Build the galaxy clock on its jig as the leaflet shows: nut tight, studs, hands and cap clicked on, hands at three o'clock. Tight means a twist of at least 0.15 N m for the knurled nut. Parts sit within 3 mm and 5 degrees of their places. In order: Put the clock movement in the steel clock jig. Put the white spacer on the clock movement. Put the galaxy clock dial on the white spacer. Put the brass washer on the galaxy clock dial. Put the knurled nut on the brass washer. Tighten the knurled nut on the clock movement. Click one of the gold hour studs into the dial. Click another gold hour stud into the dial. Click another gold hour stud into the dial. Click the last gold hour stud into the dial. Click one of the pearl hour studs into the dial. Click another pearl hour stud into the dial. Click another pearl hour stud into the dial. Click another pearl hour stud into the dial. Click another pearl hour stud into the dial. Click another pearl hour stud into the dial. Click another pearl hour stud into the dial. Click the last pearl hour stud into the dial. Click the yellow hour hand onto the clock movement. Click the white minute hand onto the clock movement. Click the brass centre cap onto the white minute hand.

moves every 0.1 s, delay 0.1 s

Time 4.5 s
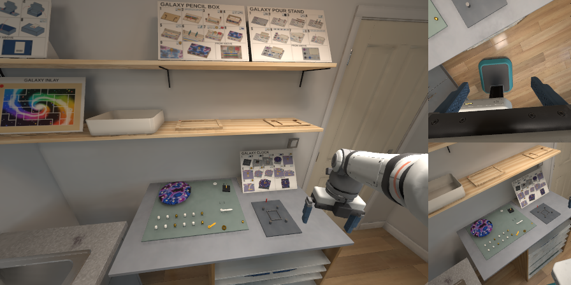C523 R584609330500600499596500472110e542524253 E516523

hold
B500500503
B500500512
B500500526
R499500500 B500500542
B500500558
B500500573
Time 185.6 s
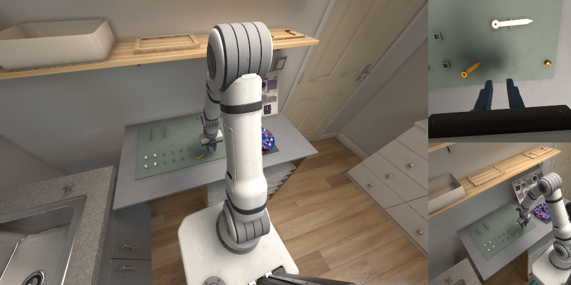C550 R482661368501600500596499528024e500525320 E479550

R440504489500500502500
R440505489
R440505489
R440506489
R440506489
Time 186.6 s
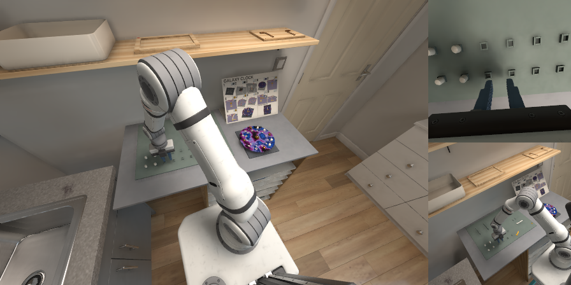C550 R423667357501600500596499528024e469537318 E479550

R467504494
R477503496
R488501498
hold
hold
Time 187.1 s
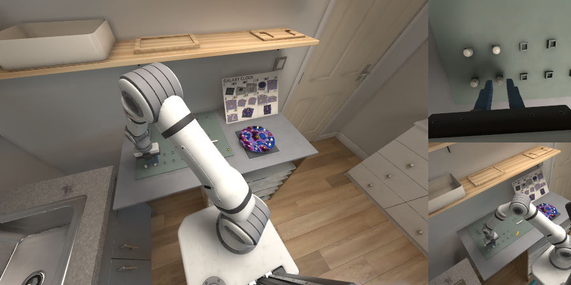C550 R413668355500600500596500528024e463540318 E479550

hold
hold
R501504500
R501509499
R501512499
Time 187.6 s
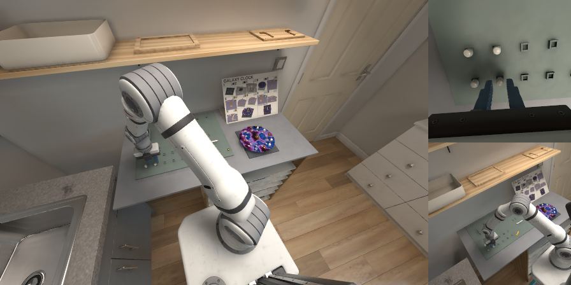C550 R413670355500600500596500528024e462541318 E479550

R500511500
R500507500
hold
hold
R501499500500500500476
hold
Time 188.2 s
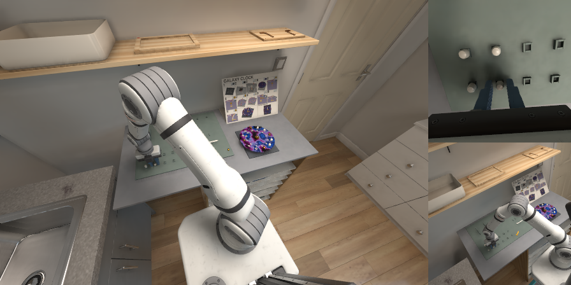C550 R413673355500600500596500528024e461543319 E479550

R500500500
hold
hold
hold
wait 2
R501492500
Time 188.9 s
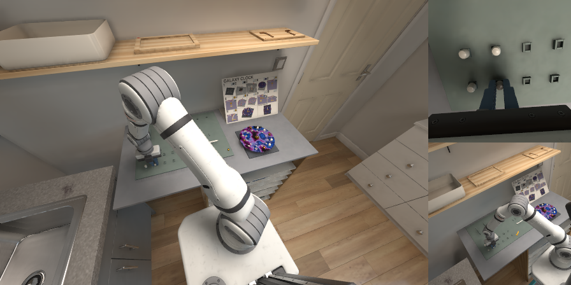C550 R413673355500600500596500528012e461543319 E479550

R504485500
R516484503
R530488505
R543492508
R551493509
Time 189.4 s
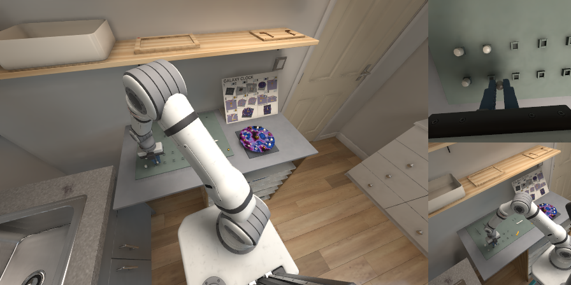C550 R424667357500600500596500528012e469536318 E479550

R555493510
R556493510
R555494510
R555494509
R556494510
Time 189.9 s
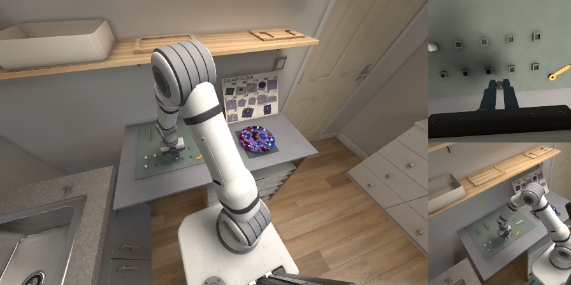C550 R449664361499600500596501528012e485529319 E479550

R556494510
R556496510
R556497510
R556497510
R557497510
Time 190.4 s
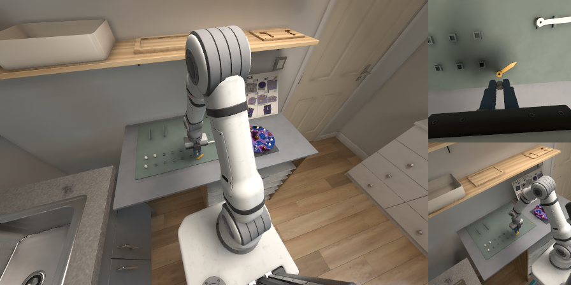C550 R480661367499600500596501528012e500525319 E479550

R557498510
R556499511500500498500
R556500510
R556501510
R557502510
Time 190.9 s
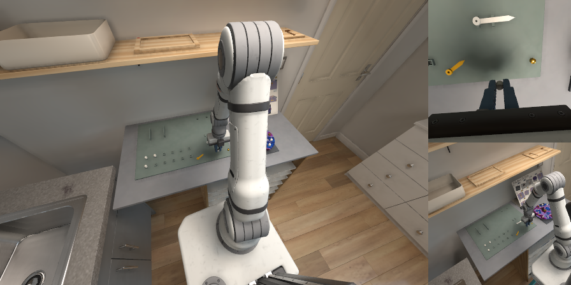C550 R508661372500600500596501528012e513524321 E479550

R557502510
R557502511
R556502511
R556503510
R554503510
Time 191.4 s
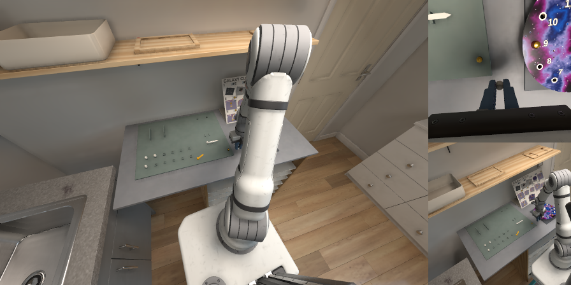C550 R536662377499600500596501528012e527527325 E479550

R548503509
R540502507
R530501506
R521501504
R511501502
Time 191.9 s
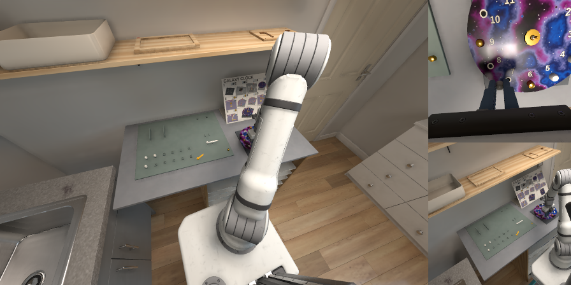C550 R555663380500600500596500528012e536530328 E479550

R504500501
hold
hold
hold
R500504499
R501507499
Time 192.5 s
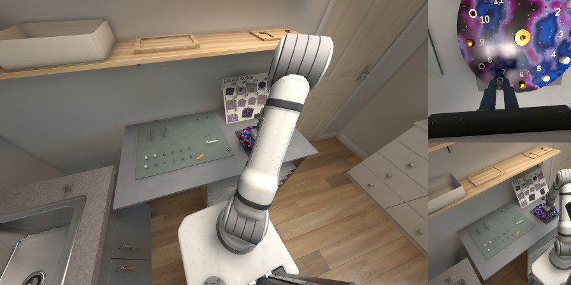C550 R556664380500600500596500528012e537530328 E479550

R501508499
R501507499
R500506499501500500500
R500506500
hold
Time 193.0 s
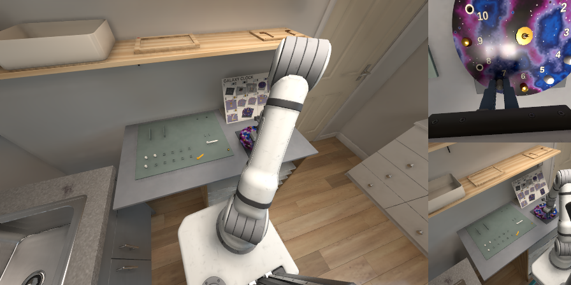C550 R556667380500600501596500528012e538532330 E479550

hold
hold
R500500501
R501501502
R500503502
R500505501
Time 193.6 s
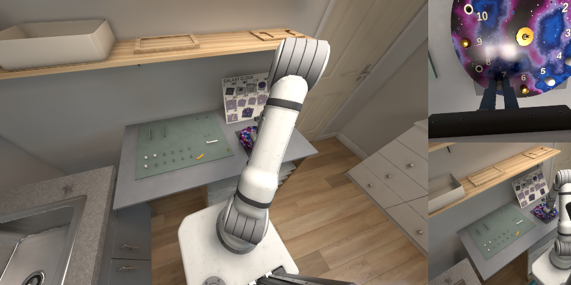C550 R556668380500600500596500528012e538533331 E479550

R500507501
R500509501
R500509501
hold
hold
R500505501
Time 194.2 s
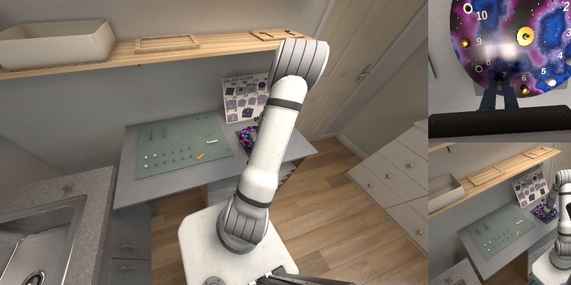C550 R556668381500600501596500528012e538533332 E479550

R500502501
R500499500
R500497500
R500496500
hold
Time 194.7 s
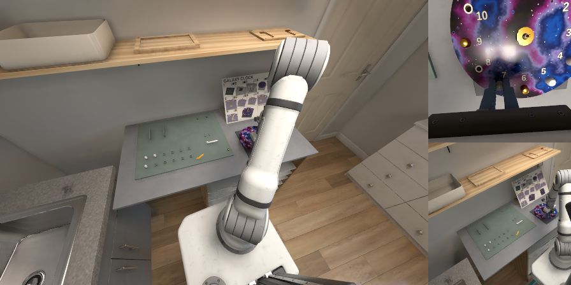C550 R556668380500600500596500528012e538532330 E479550

hold
hold
R500501500
R500502500500500500512
hold
hold
